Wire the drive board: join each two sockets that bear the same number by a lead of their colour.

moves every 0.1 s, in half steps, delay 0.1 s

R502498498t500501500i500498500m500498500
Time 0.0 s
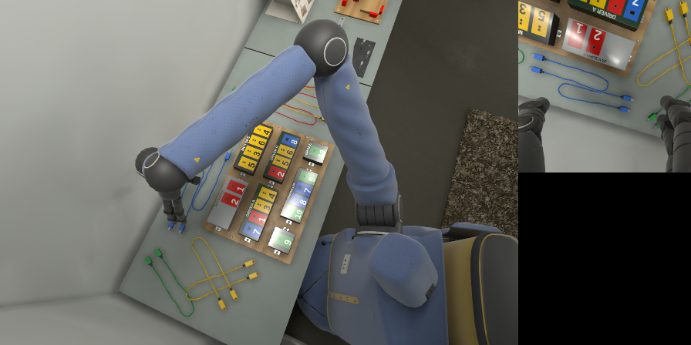C571 R431730312501600500487500401152t500408677i515590678m485590678e529636366

Rt500498497i500495500m500495500
Ri500477506m500477506
Rt500500499i500471507m500471507
Rt500504500i500471505m500471505
Rt500506501i500471502m500471502
Rt500506501i500471500m500471500
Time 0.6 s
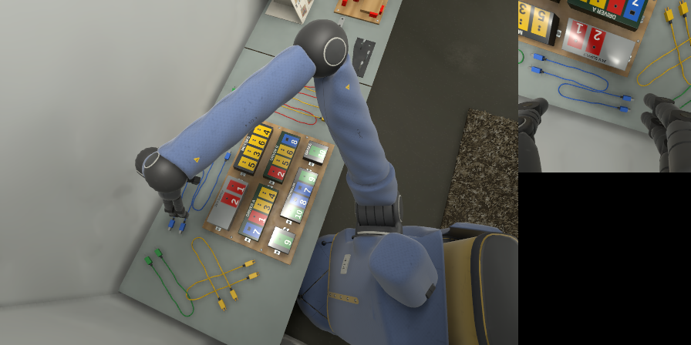C571 R430730312501600500487500401132t500408675i515563684m485563684e529636366

Rt500508501i500471498m500471498
Rt500512501i500476496m500472496
Rt500513501i500484496m500472494
Ri500489495m500473491
Rt500505500i500493497m500474490
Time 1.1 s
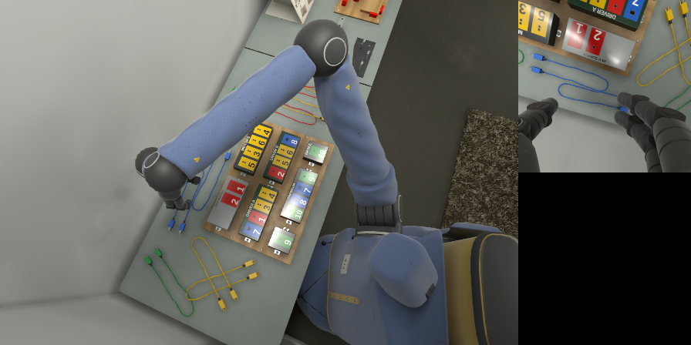C571 R430730312501600500487500401078t500423677i515525682m485522681e529636366

Rm500475488
Ri500498499m500477486
Rm500482487
R504496497m500488489
R503494495m500493491
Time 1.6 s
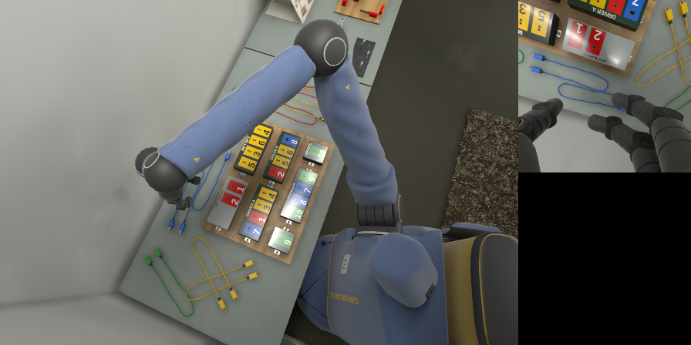C571 R430730312501600500487500401051t500428677i515518678m485485664e529636366

R503494495m500495491
Rm500496492
Rm500497492
Rm500497492
Rm500498492
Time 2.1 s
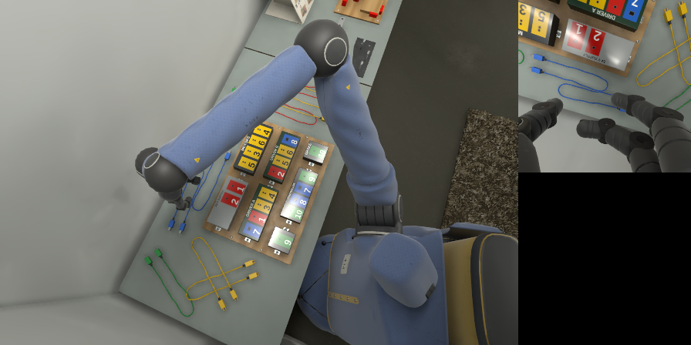C571 R431730312501600500487500401047t500428677i515518678m485477651e529636366

Rm500498492
Rm500499492
Rm500499492e495498505
Rm500499492
Rm500500492e492496510
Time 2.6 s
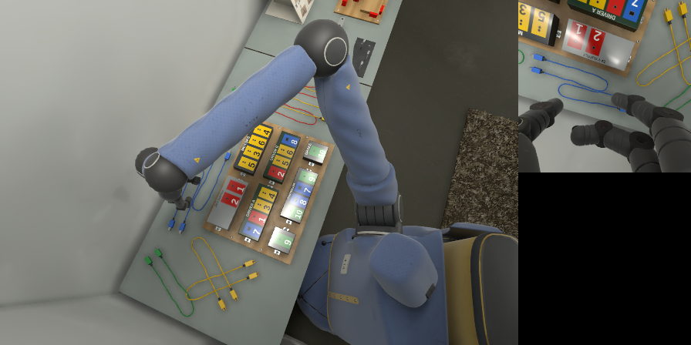C571 R431730312501600500487500401045t500428677i515518678m485474638e529636366

R502500498m500500492e492496510
Rm500500492e492492510
Rm500501492e490494512
Rt500502500m500501492e490492512
Rt500503500m500501493e489490515
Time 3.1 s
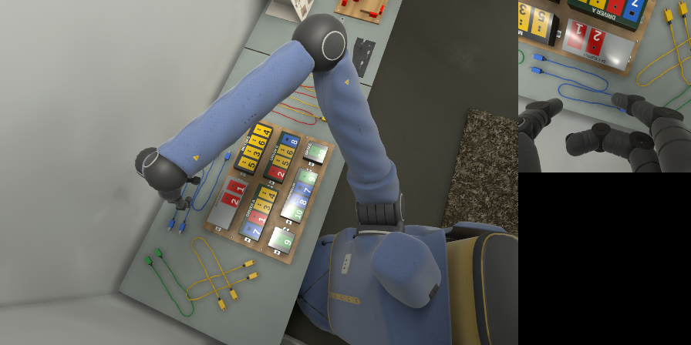C571 R431730312501600500487500401046t500428676i515518678m485474626e527634368

Rt500504499m500501496e489488515
Rt500504499e489488515
Rt500504499e489486515
Rt500504499e487486515
Re485484515
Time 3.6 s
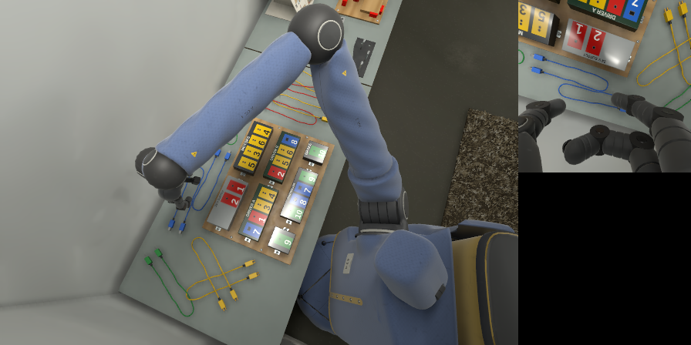C571 R431730312501600500487500401041t500433675i515518678m485475619e525630371

Rt500503499e485484515
Re485482515
Re485480515
Re485480515
R502498498e483480516
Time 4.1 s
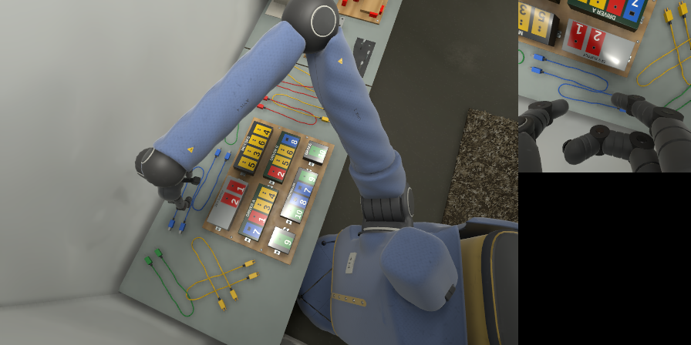C571 R431730312501600500487500401037t500437674i515518678m485475619e522624374

Re483480516
Rt500499500e482480514
Re482482514
Re482482514
Re482480514
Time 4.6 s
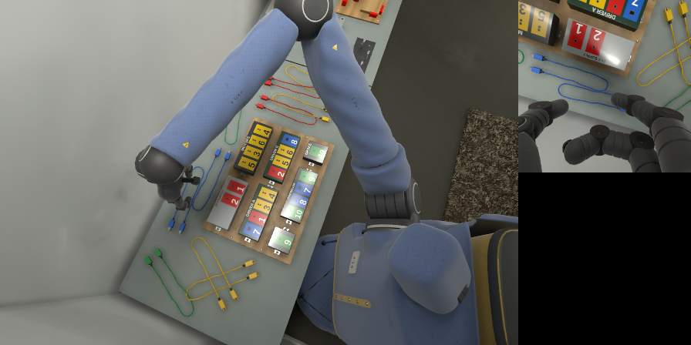C571 R431730312501600500487500401037t500437674i515518678m485475619e518618376

Re482480512
Re482480512
Re482482512
Re482480512
Re482480510
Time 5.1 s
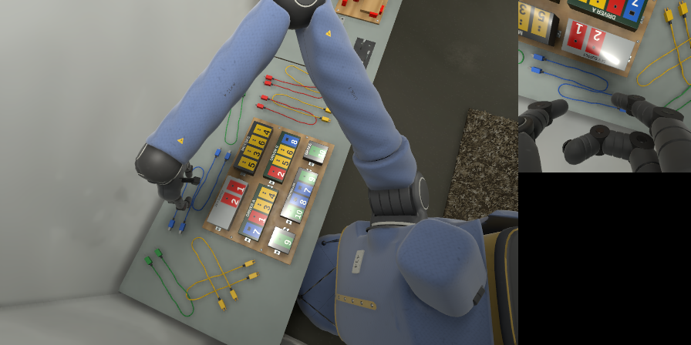C571 R431730312501600500487500401038t500436674i515518678m485475619e514612379

Re482482510
Re482482510
Re482482510
Re481480508
Re481482508
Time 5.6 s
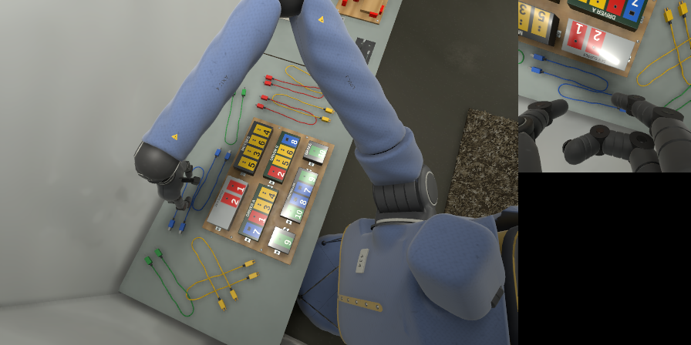C571 R431730312501600500487500401038t500436674i515518678m485475619e509606380

Re481482508
R502498498e481482508
Re481482506
Re481482506
Re481484506
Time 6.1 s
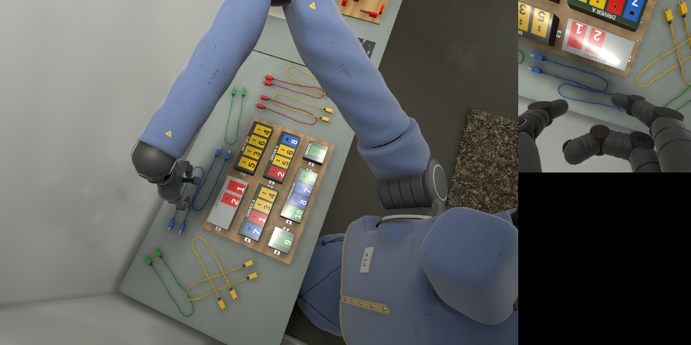C571 R431730312501600500487500401038t500436674i515518678m485475619e505599381

Re481484506
R502496498e481484506
Re481484506
Re481482506
Re480482504
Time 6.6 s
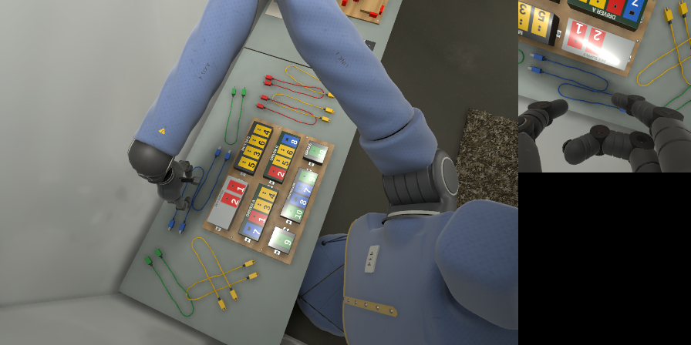C571 R431730312501600500487500401038t500436674i515518678m485475619e500594382

Re480482504
Re480484504
Re482486504
Re486490503
Re489492504
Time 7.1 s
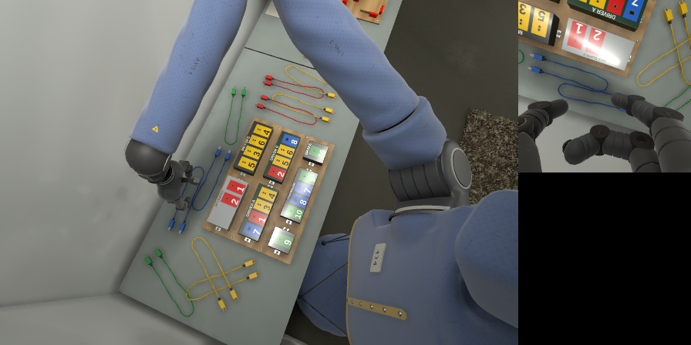C571 R431730312501600500487500401038t500436674i515518678m485475619e495588382

Re489492504
R502494498e489492504
Re488494502
Re490496502
Re492496502
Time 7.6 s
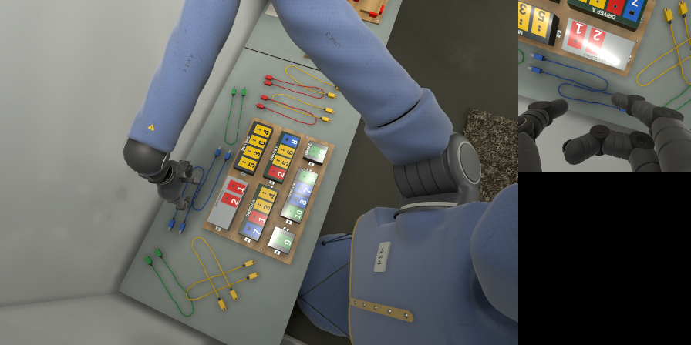C571 R431730312501600500487500401038t500436674i515518678m485475619e492585382

Re495498503
Re495498503
hold
R502496498e495502503
R502496498e496502503
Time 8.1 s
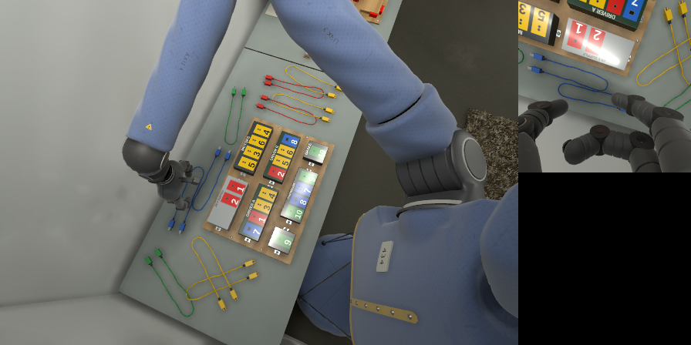C571 R431730312501600500487500401038t500436674i515518678m485475619e491583382

hold
hold
hold
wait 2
R502498498e495502503
Re490500502
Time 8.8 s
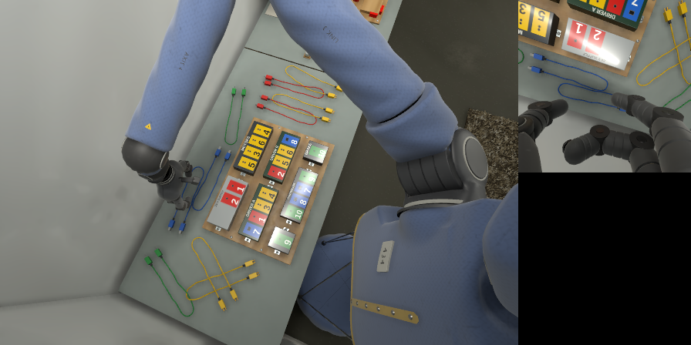C571 R431730312501600500487500401038t500436674i515518678m485475619e490583382

Re488496502
Re488496502
Re488494500
R503498495e486492501
Re484490501
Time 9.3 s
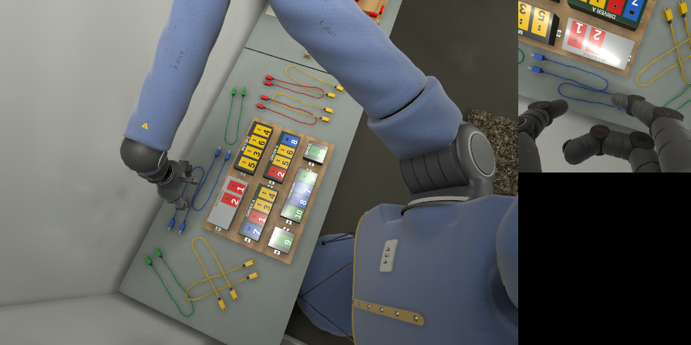C571 R431730312501600500487500401038t500436674i515518678m485475619e488581381

Re482490502
R502498498e482490502
Re482488500
Re484488499
Re484492501
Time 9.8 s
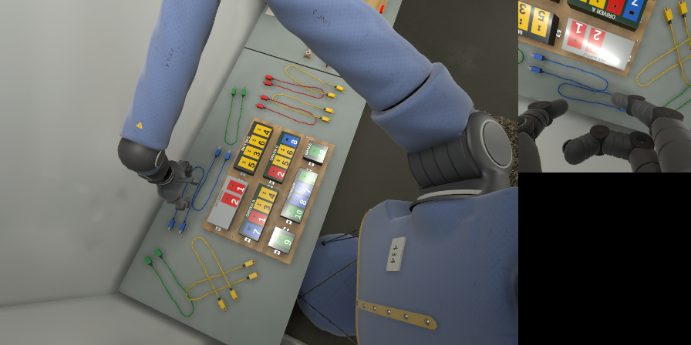C571 R431730312501600500487500401038t500436674i515518678m485475619e483577381

Re484490501
Re484488499
Re485490499
Re488492500
Re490494502
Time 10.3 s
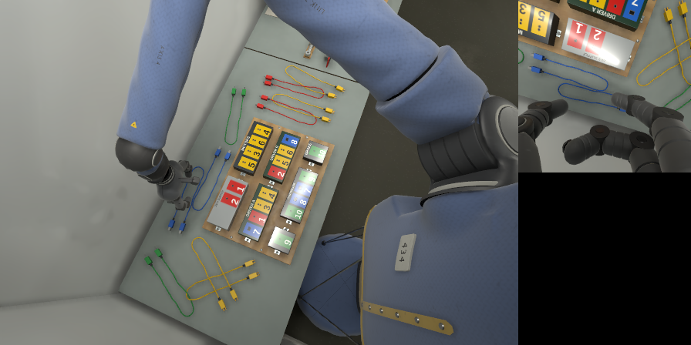C571 R431730312501600500487500401038t500436674i515518678m485475619e479573379

R502494498e492496502
Re494498501
hold
Re498502502
hold
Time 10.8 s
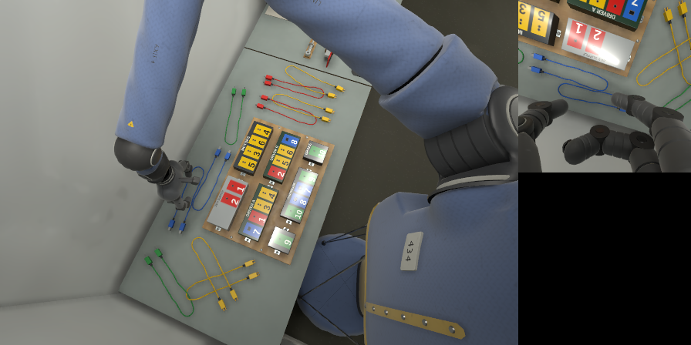C571 R431730312501600500487500401038t500436674i515518678m485475619e477571379

hold
hold
hold
B499499498
B497497491
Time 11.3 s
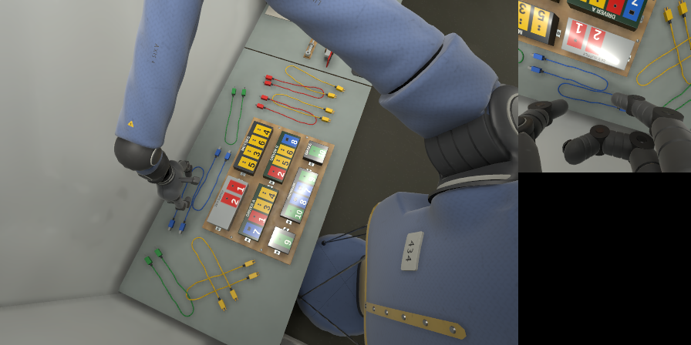C571 R431730312501600500487500401038t500436674i515518678m485475619e477571379

B493493479
B489489467
B484485456
B481482446
B477480436
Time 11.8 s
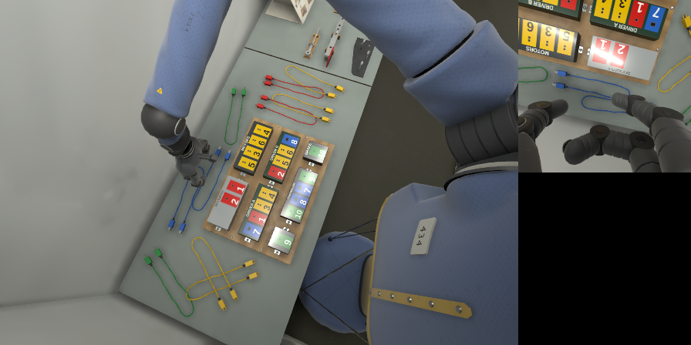C571 R445730334501600500477500403038t500436674i515518678m485475619e495571393

B475478430
B473476424
B472475421
B470474417
B470474417
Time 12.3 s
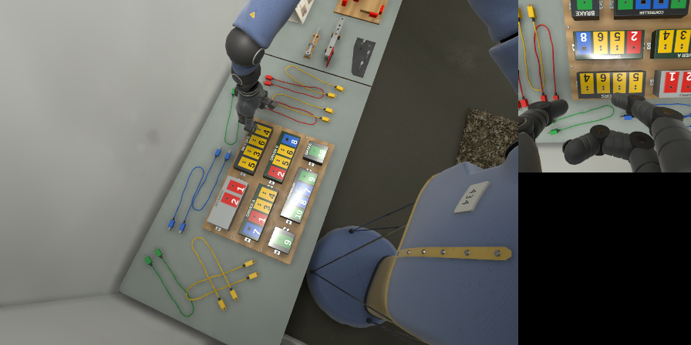C571 R491730379501600500452500412038t500436674i515518678m485475619e552571422

B471474421
B473475424
B475478430
B478481438
B481483447
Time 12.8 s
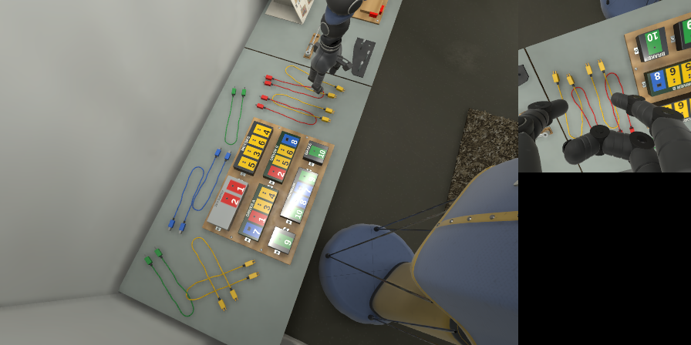C571 R549730413500600499430500429038t500436674i515518678m485475619e620571438

B485486457
B489489467
B493493480
hold
hold
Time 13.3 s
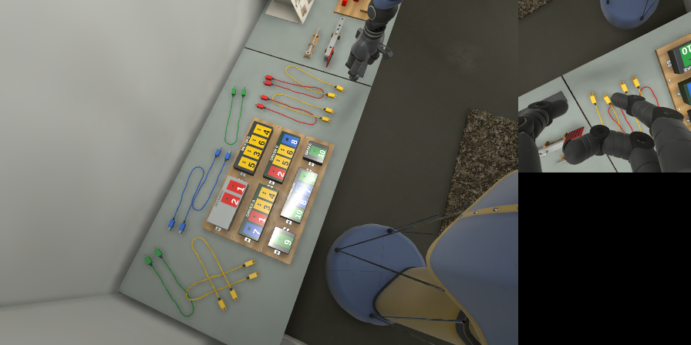C571 R577730422500600499422500438038t500436674i515518678m485475619e656571438

hold
hold
hold
R500496498
R469500500501500504500e505540513
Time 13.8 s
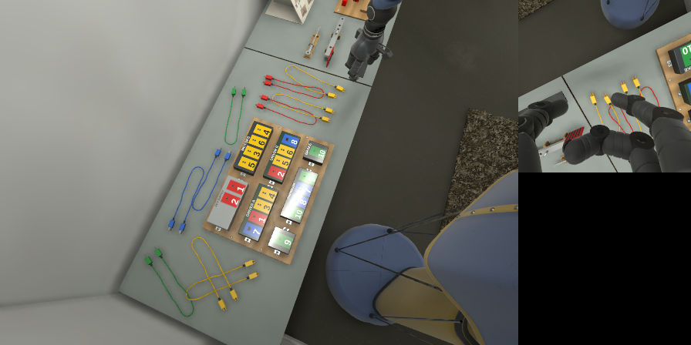C571 R576730422501600499422500438038t500436674i515518678m485475619e657571438

R435506503500498510500e509576523
R407512507499496516500e514602528
R392512512500496522500e509600523
R388512511501496526500
R386512509501496533500
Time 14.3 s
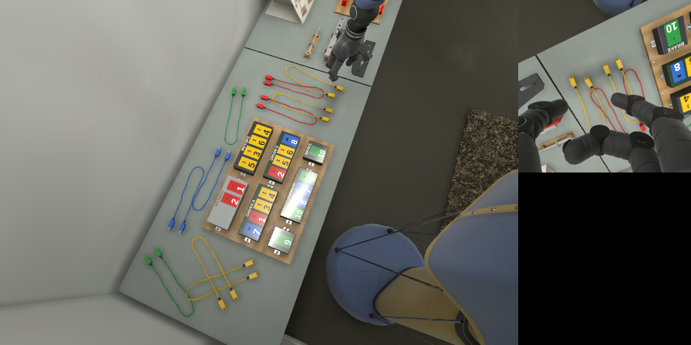C571 R555732424488599498424490436038t500436674i515518678m485475619e657588442

R387510509501494535500
R388512511501494536500e493556506
R386514511503494536500e486552503
R384514509503496534500
R384518509502496532500
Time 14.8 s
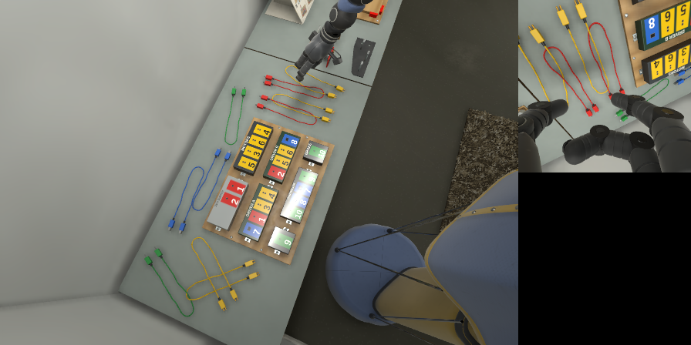C571 R526737426461592497433470432038t500436674i515518678m485475619e653601443

R390520510502496530500
R407522507501498524500e466560495
R423522503502498518500e463548491
R444522503503498514500e470540492
R461520500
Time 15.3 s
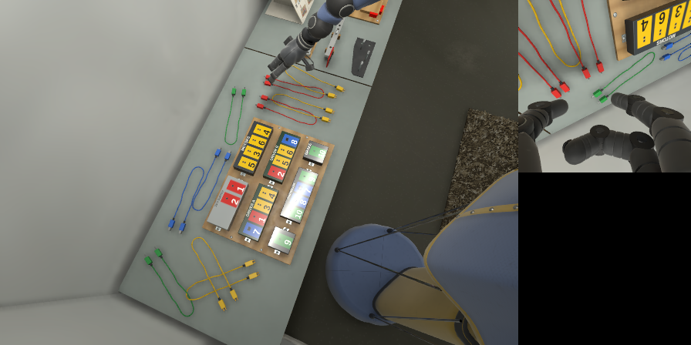C571 R501743429445583496442458430038t500436674i515518678m485475619e644614442

R479510498
hold
hold
hold
R500498498
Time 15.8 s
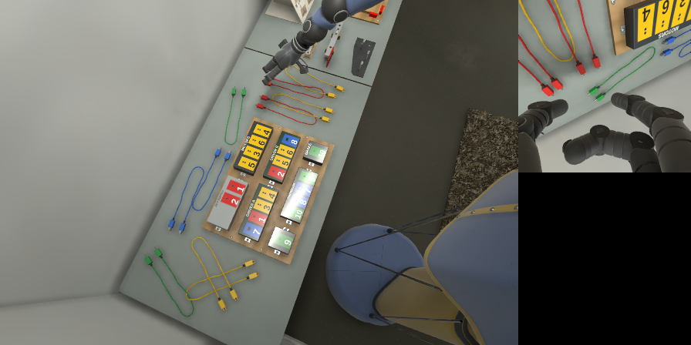C571 R497745429443582496443457430038t500436674i515518678m485475619e641618441

Rt500503500
Rt500521501
Rt500532501
Rt500529499
Rt500519497
Rt500510497
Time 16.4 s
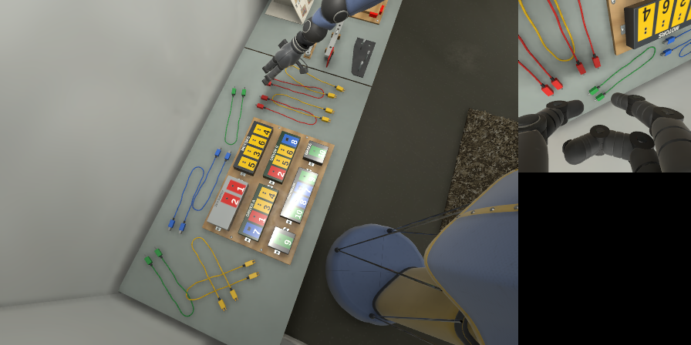C571 R497745429443582496443457430011t500463675i515518678m485475619e641618441

Rt500508496
Rt500507496
hold
Rt500502499
hold
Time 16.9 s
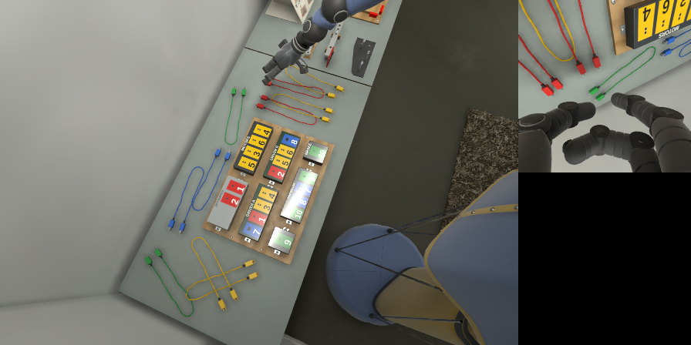C571 R497745429443582496443457430000t500477669i515518678m485475619e641618441

hold
hold
hold
R502498498
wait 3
R496530499t500501499
R490564502500498502500
R489588504e473566487
R491588504500498502500t500501499e472562485
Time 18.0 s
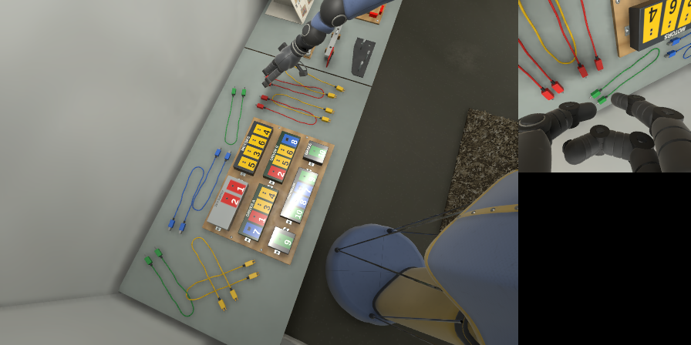C571 R496751429443582496444457430000t500478669i515518678m485475619e639623440

R494574501t500501499e472554485
R498562498t500501499e483550487
R500544498
R502534498t500500499
R500514498
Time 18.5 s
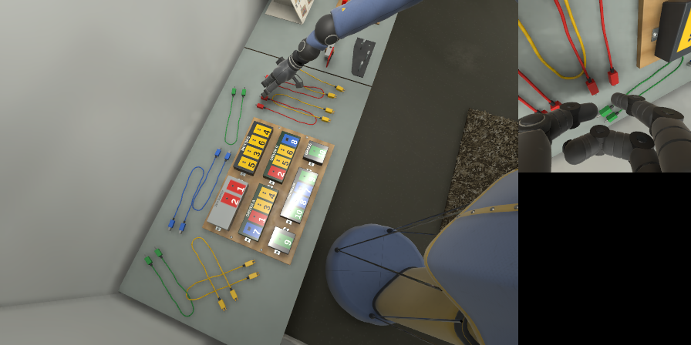C571 R495770430442581495445456429000t500479668i515518678m485475619e634635437

R500504498
hold
hold
R494508499
R490518502502498498500
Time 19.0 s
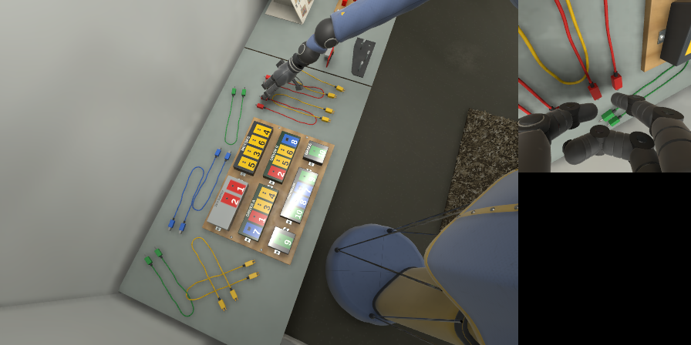C571 R495773430442581495445456429000t500479667i515518678m485475619e634637436

R488524502
R488522502
R490520502
R492514502
R495512497
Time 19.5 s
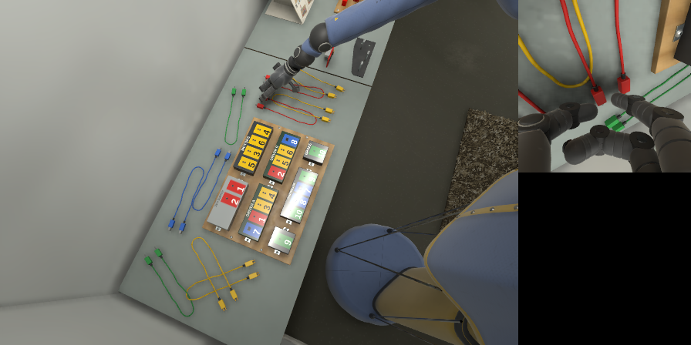C571 R492779432443582495445457428000t500479667i515518678m485475619e630642434

R499508494
R498504492
hold
R499500494
hold
